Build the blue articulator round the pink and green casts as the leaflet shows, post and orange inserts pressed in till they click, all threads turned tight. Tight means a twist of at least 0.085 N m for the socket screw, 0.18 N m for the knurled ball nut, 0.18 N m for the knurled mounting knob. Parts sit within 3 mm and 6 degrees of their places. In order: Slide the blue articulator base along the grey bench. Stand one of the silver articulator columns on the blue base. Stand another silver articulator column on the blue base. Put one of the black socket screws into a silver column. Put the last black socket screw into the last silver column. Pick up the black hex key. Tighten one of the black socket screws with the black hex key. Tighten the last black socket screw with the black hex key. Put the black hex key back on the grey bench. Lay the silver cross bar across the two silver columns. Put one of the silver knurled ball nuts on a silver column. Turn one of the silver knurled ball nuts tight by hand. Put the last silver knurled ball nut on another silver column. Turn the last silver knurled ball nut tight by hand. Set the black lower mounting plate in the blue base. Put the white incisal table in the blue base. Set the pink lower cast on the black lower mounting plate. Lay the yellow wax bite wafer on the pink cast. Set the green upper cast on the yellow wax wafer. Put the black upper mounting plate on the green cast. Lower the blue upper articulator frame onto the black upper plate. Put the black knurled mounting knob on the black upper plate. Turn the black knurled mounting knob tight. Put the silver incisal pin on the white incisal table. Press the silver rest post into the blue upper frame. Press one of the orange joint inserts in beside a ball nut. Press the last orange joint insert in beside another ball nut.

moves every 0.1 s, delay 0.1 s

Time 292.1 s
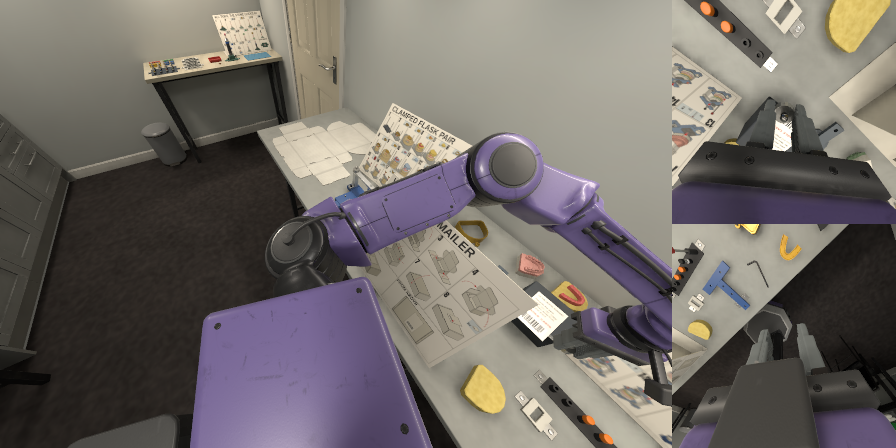C551 R610582157500600500496500400035e549559108 L623633280501600500410501544024e553549321 E576552

L491493570500487501500e477493538
L488494570500487501500e475496538
L485495570500487500500
L482496570500486500500
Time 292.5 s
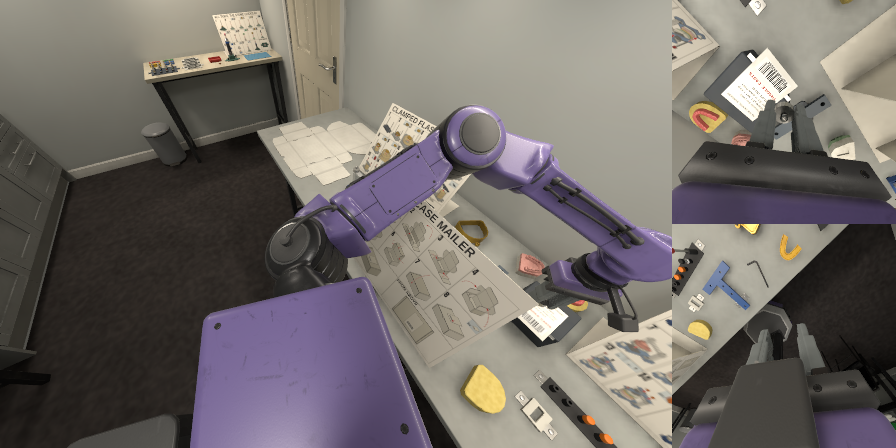C551 R610582157500600500496500400035e549558108 L620631304500600499405500530024e544548334 E576552

L480497569500486500500
L477497567500486501500e469499531
L475498567501486501500e468501530
L473498566501486501500e466503529
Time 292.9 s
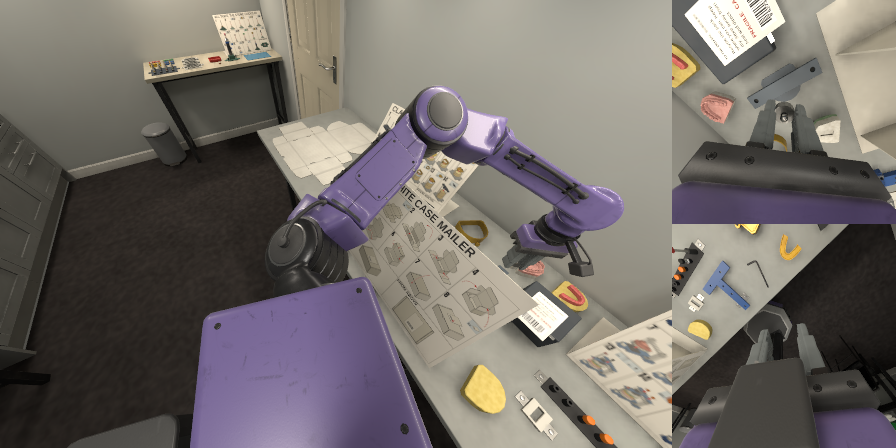C551 R610582157500600500496500400035e549558108 L613630327500600499401501514024e534546345 E576552

L470499565501486500500e465502527
L469498564500486500500e464504525
L466499562500487500500e463506524
L464499561500487501500e462506521
